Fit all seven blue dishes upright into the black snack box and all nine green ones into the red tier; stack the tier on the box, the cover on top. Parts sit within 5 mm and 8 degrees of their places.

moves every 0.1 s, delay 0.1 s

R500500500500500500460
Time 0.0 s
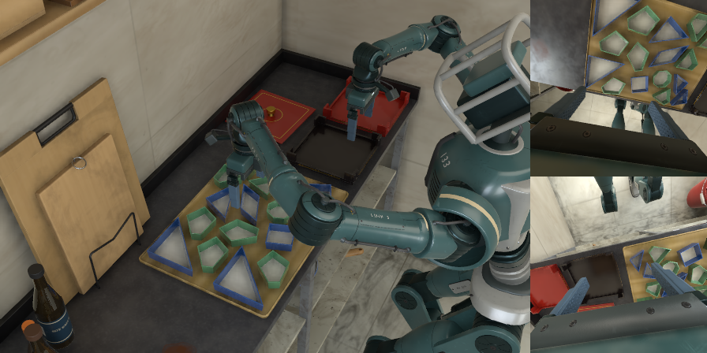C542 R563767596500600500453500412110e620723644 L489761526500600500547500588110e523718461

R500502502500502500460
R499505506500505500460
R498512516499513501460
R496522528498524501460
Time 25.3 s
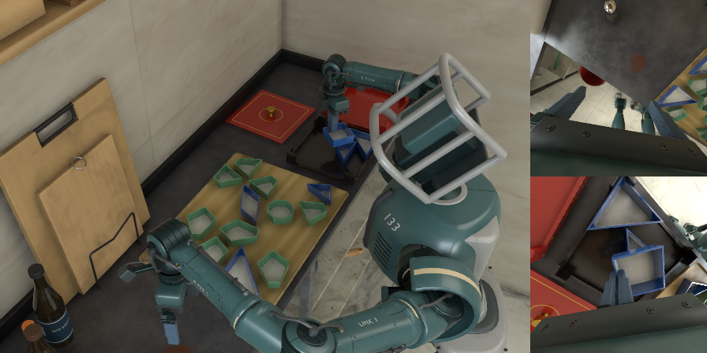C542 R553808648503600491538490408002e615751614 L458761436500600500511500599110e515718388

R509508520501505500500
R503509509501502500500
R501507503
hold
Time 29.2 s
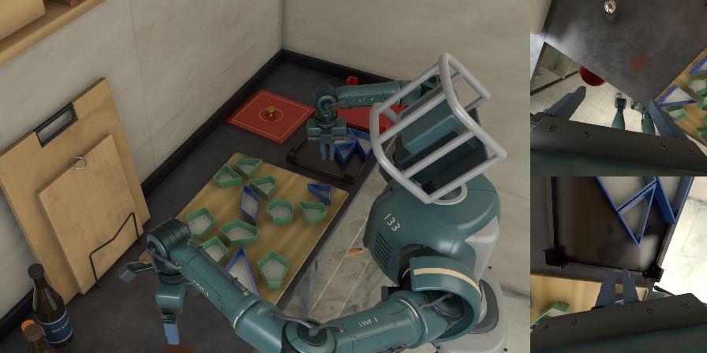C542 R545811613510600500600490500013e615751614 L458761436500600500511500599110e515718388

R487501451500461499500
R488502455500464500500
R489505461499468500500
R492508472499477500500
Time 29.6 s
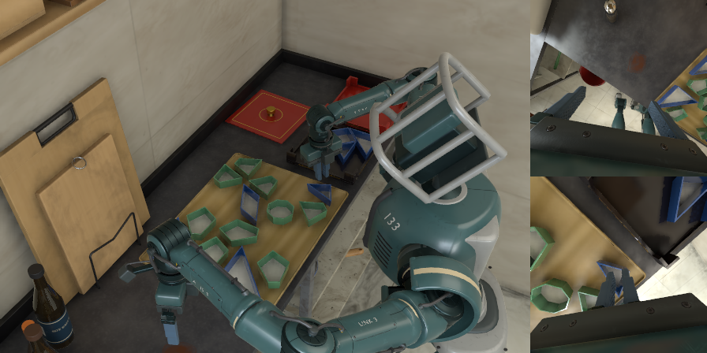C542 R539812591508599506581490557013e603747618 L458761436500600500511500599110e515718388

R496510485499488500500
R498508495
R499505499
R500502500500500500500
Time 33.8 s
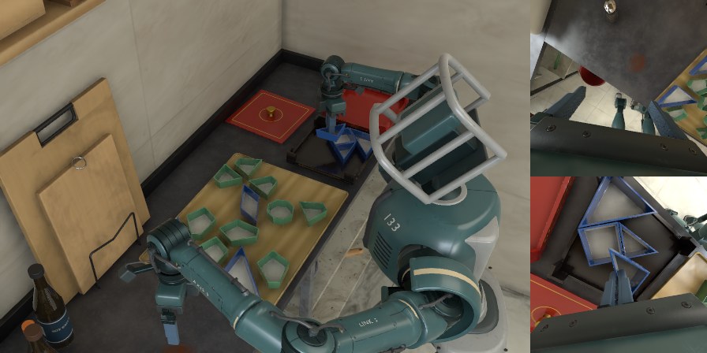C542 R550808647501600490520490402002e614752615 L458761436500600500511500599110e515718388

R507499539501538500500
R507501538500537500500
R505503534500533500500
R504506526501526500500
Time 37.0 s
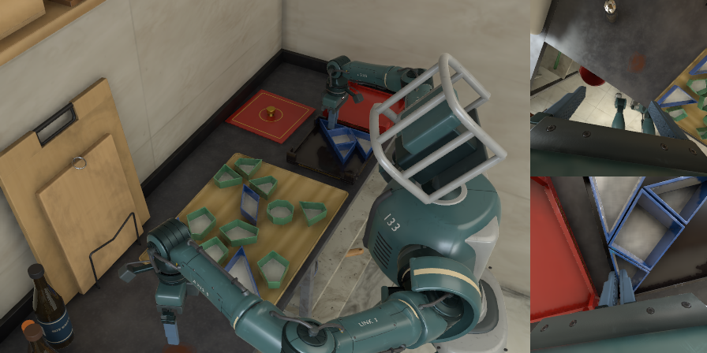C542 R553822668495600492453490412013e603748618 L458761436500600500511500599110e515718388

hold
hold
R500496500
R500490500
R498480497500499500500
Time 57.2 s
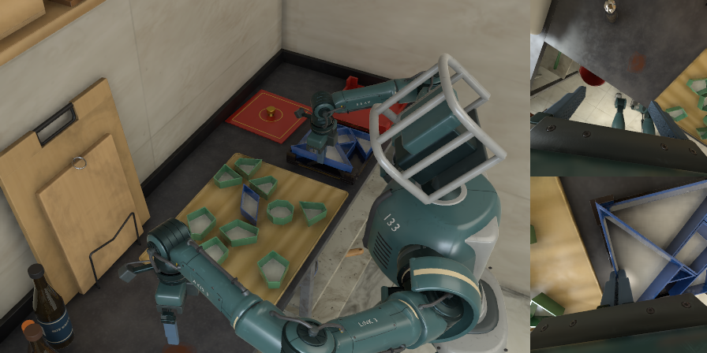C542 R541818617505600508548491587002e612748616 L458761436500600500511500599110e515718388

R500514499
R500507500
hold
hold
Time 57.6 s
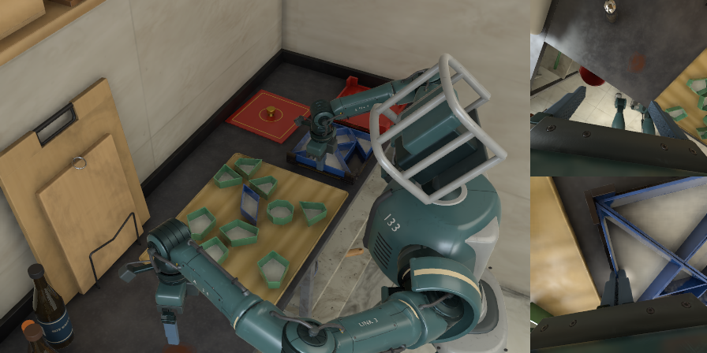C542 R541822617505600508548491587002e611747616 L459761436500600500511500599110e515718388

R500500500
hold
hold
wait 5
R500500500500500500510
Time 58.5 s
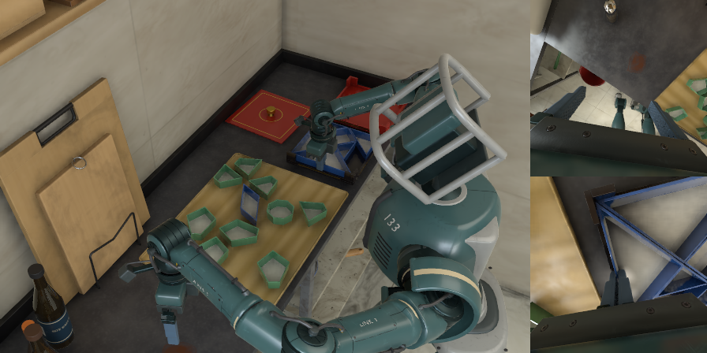C542 R541822617505600508548491587002e611747616 L458761436500600500511500599110e515718388

hold
hold
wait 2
R500498500
R500494500
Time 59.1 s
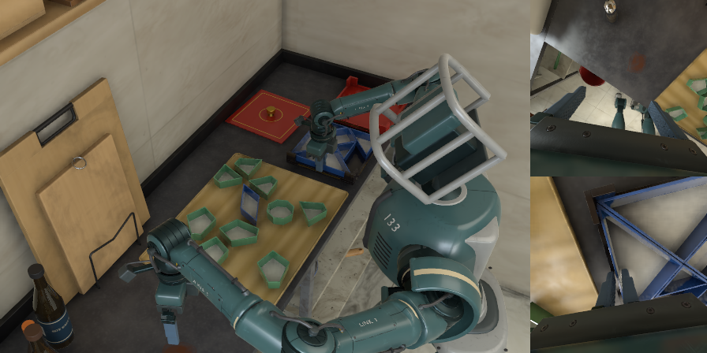C542 R541822617505600508548491587012e611747616 L458761436500600500511500599110e515718388

R498485499500501500500
R495475496499503500500
R486476487498510501500
R474485477498518502500
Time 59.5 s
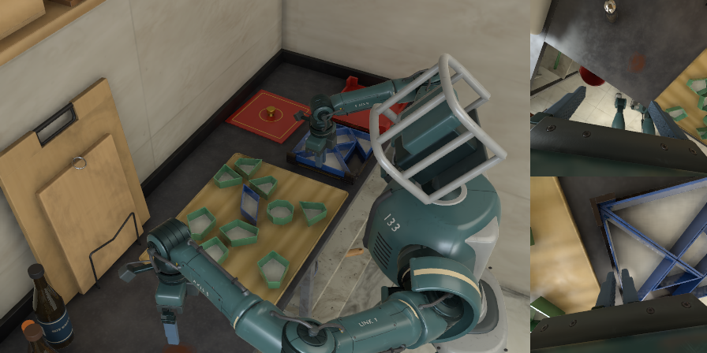C542 R540814616505600507551492585012e610747616 L458761436500600500511500599110e515718388

R462494468497525502500
R455499463496530503500
R452501460496533504500
R452500459497533505500
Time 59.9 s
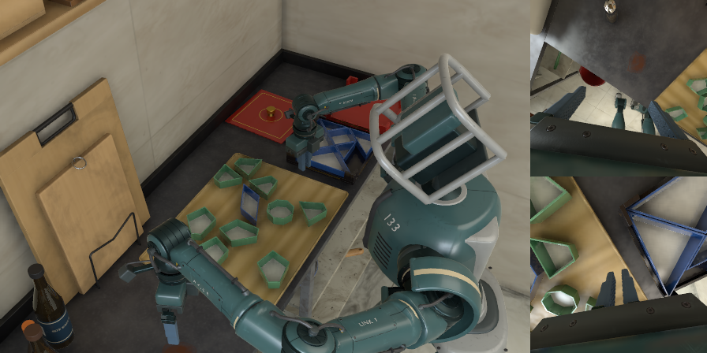C542 R526812604503600502576496564012e596745619 L458761436500600500511500599110e515718388

R452500459498533506500
R452500460498533506500e450492493
R457502465499530505500e454492491
R465505471499525504500
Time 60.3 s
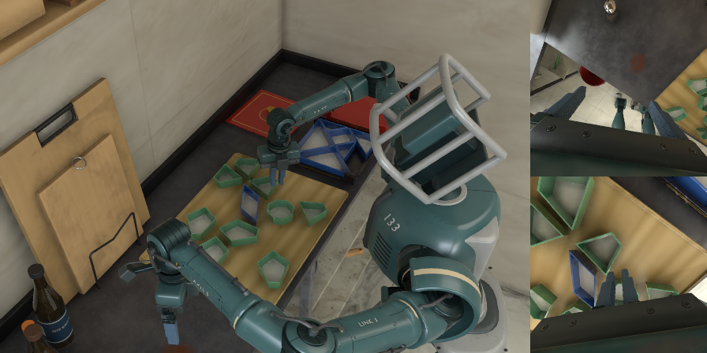C542 R505812586496600499598505521012e574742618 L458761436500600500511500599110e515718388

R477508481500517503500
R488510490500508502500
R496509497500503501500
hold
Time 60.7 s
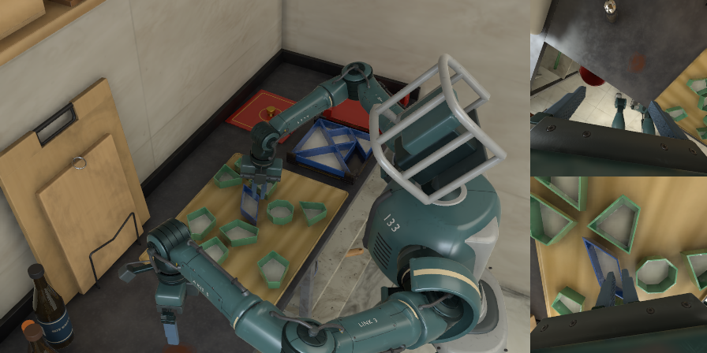C542 R494816577491600500599509494012e560742614 L458761436500600500511500599110e515718388

hold
R500500500
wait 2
R500501500
R501503498
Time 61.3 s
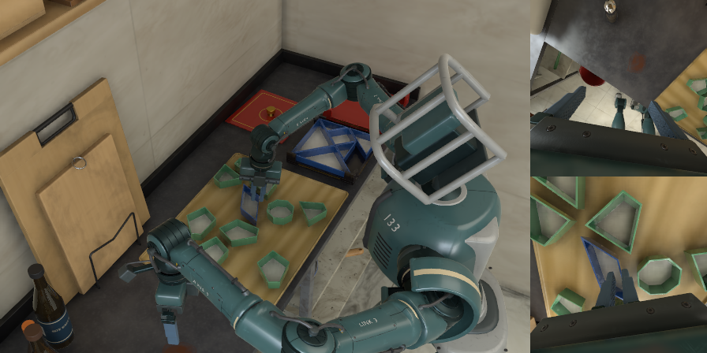C542 R494816577491600501599509494012e560742614 L458761436500600500511500599110e515718388

R501506497500499501500
R500512497
R500517499500500500500
R500515500
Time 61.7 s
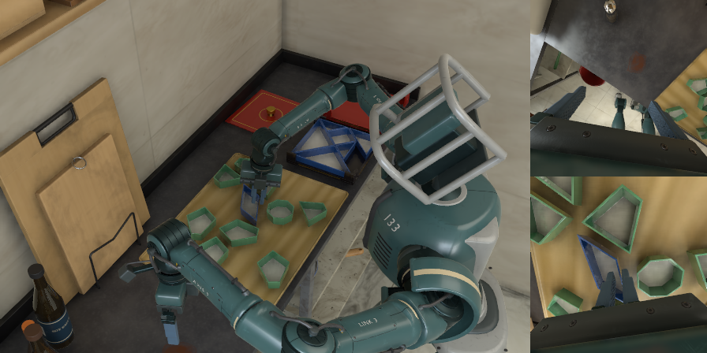C542 R494819576490600501599510495012e560743614 L458761436500600500511500599110e515718388

R500509500
R500504500
hold
hold
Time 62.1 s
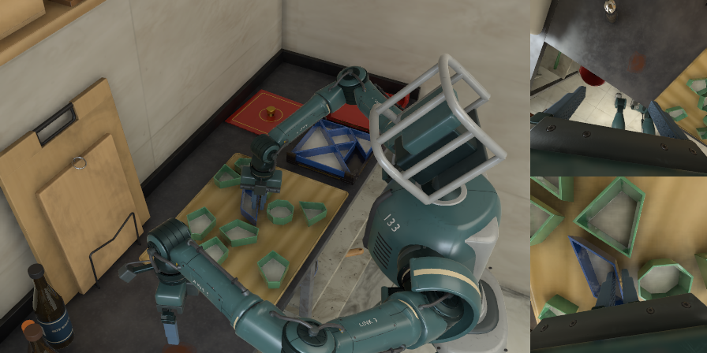C542 R494824576491600501599509494012e559745613 L458761436500600500511500599110e515718388

R500499500500500500488
hold
hold
hold
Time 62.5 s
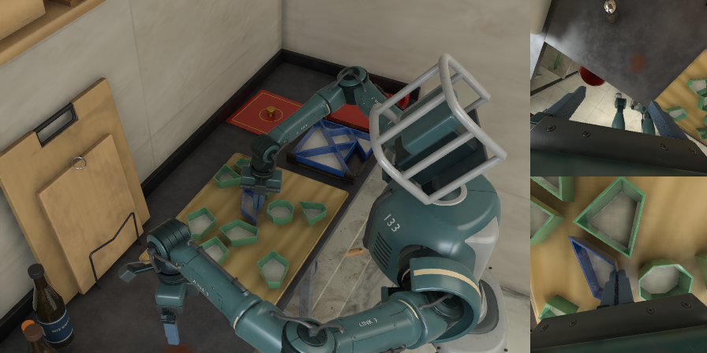C542 R494823576491600501599509494003e559745613 L458761436500600500511500599110e515718388

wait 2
R500496500
R500490500
R501479501
R505471503500501500500
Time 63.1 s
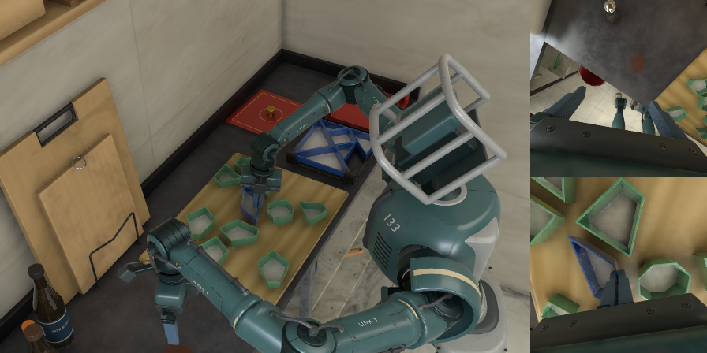C542 R494822576491600500599509494002e559744613 L458761436500600500511500599110e515718388

R515469509500503500500
R527473515500504500500
R538483521500506500500
R546493526500508500500
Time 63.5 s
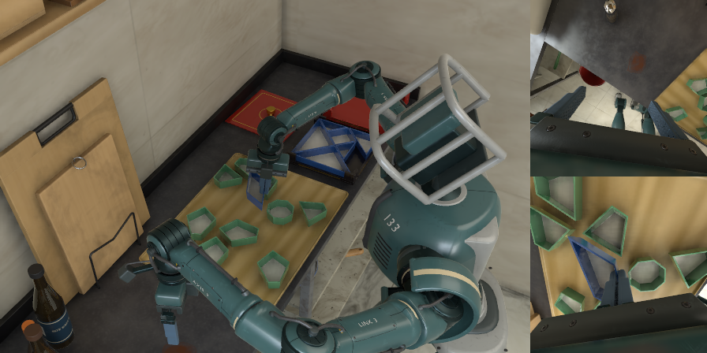C542 R500809580490600501599510491002e569742617 L458761436500600500511500599110e515718388

R550499529500508500500
R551500529500508499500
R551500528500508499500
R550500528500508500500e564512487
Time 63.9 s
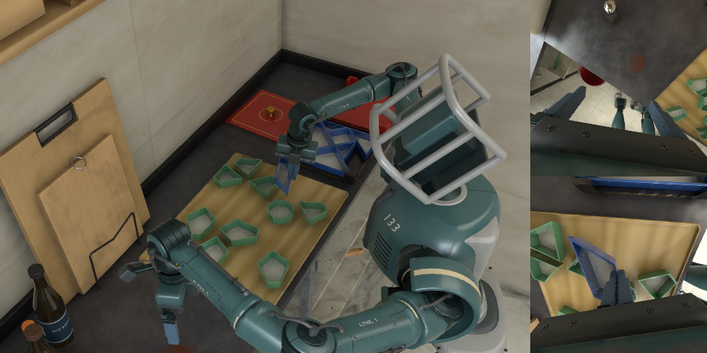C542 R521808592490600502597510479002e595745619 L458761436500600500511500599110e515718388

R551500528500508500500e562516480
R551500528500508499500
R550500528501508499500
R551501529501508499500
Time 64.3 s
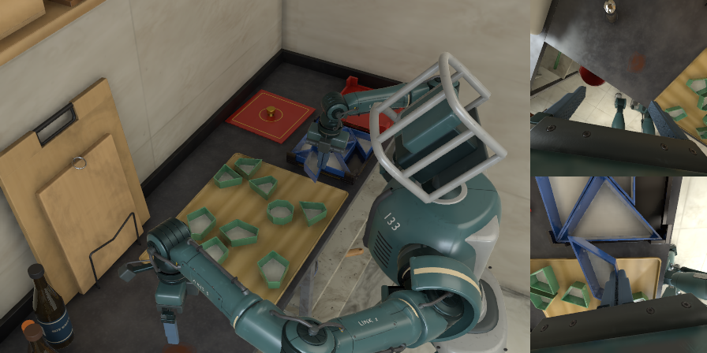C542 R545808605491600502594510466002e628751608 L458761436500600500511500599110e515717388

R551500529500508500500
R549500527500508500500e539506466
R540503522501507500500
R530506517501505499500
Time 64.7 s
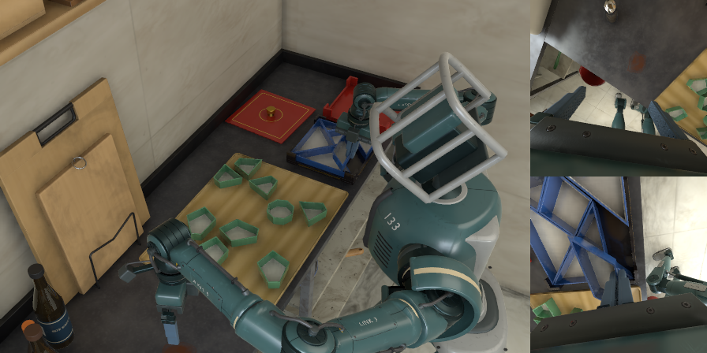C542 R567808617491600504589510455002e645753594 L459761436500600500511500599110e515718388

R517508510500503499500
R507509505
R501506501
R500503500
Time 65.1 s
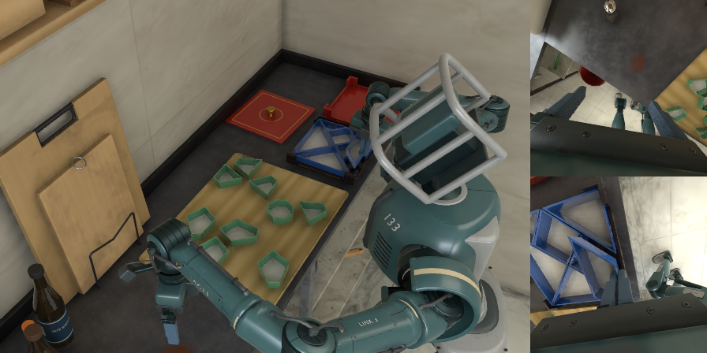C542 R573812621492600504587509452002e647753592 L458761436500600500511500599110e515718388

hold
hold
hold
R498505499
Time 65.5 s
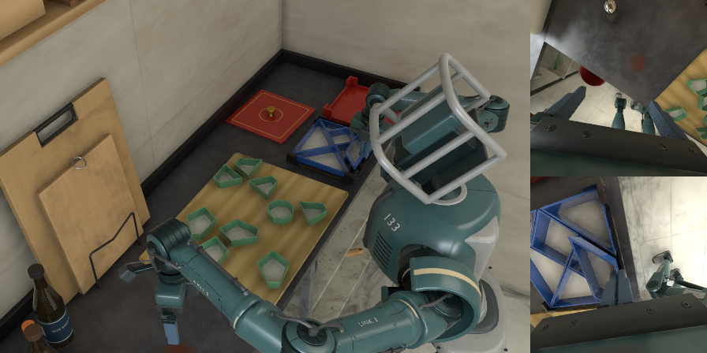C542 R573812621492600504587509452002e647753592 L458761436500600500511500599110e515718388

R496511499500500501500
R497517500e498507501
R499520500
R500518500
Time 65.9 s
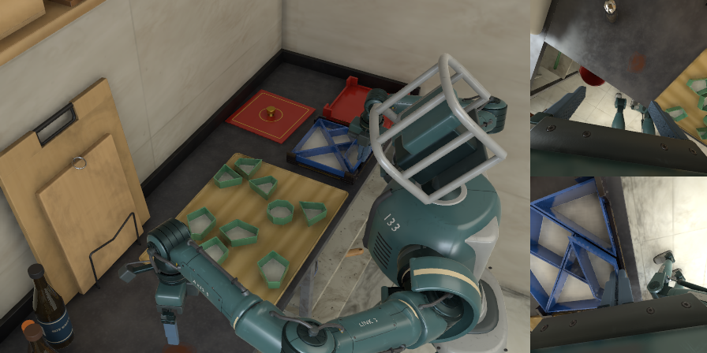C542 R572818620491600504587510452002e647754592 L458761436500600500511500599110e515718388

R500513500
R500507500
hold
hold
R500500500
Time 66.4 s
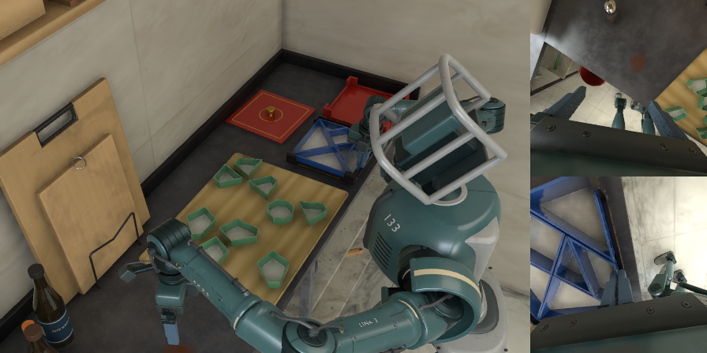C542 R572822620491600504587510452002e646755593 L458761436500600500511500599110e515718388

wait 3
R500501500500500500511
hold
hold
R501501500
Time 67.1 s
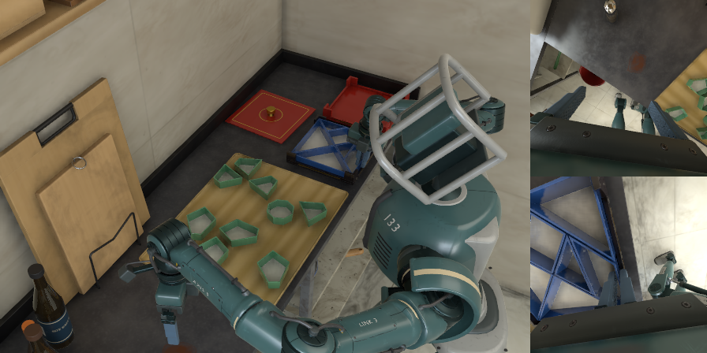C542 R572822620491599504587510452012e646755593 L458761436500600500511500599110e515718388

hold
R501498500
R501493499
R498483499
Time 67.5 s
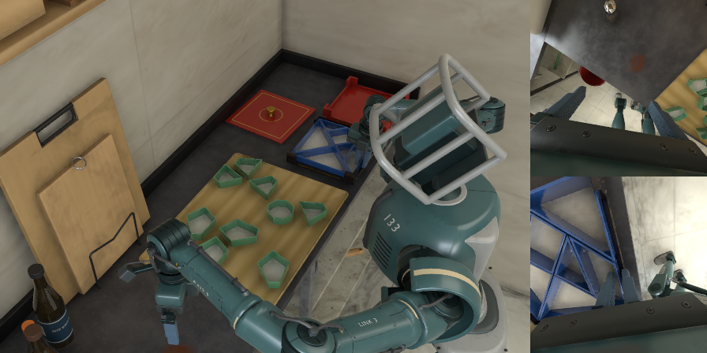C542 R572821620491600504587510452013e646754593 L458761436500600500511500599110e515718388

R493474499
R481477498e488499513
R466485498e477500524
R453493498e464499533
